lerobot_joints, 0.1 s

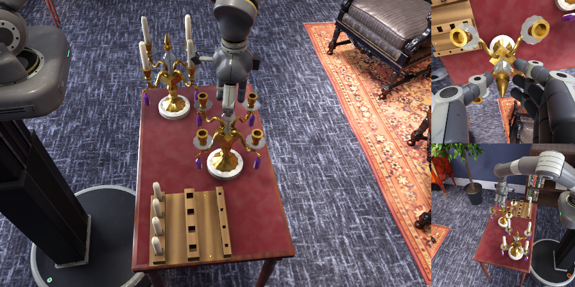R joints -38 51 -62 106 -107 -69 78, 584 -69 300, 0 0 -100, 29 96 0, 33, tips 0 -29 176, 30 26 178, 0 27 178, -30 26 178. Torso joints 969. Base. Camera 421 -699 917, 12 62 -78, 98 -17 2
{"j1.pos": -38.2, "j2.pos": 50.7, "j3.pos": -62.5, "j4.pos": 106.4, "j5.pos": -107.3, "j6.pos": -69.0, "j7.pos": 78.0, "grip.pos": 22, "thumb_x.pos": 0.0, "thumb_y.pos": -29.4, "thumb_z.pos": 176.2, "index_x.pos": 30.3, "index_y.pos": 26.0, "index_z.pos": 178.0, "middle_x.pos": 0.0, "middle_y.pos": 27.3, "middle_z.pos": 178.2, "ring_x.pos": -30.3, "ring_y.pos": 26.2, "ring_z.pos": 178.0, "t1.pos": 969.4, "forward.pos": 0.0, "left.pos": 0.0, "turn_left.pos": 0.0}

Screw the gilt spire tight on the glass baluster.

{"j1.pos": -37.4, "j2.pos": 49.1, "j3.pos": -60.6, "j4.pos": 106.8, "j5.pos": -109.9, "j6.pos": -66.7, "j7.pos": 54.5, "grip.pos": 22, "thumb_x.pos": 0.0, "thumb_y.pos": -30.1, "thumb_z.pos": 176.1, "index_x.pos": 30.3, "index_y.pos": 26.0, "index_z.pos": 178.2, "middle_x.pos": 0.0, "middle_y.pos": 27.1, "middle_z.pos": 177.7, "ring_x.pos": -30.3, "ring_y.pos": 27.0, "ring_z.pos": 177.8, "t1.pos": 969.4, "forward.pos": 0.2, "left.pos": 0.0, "turn_left.pos": 0.0}
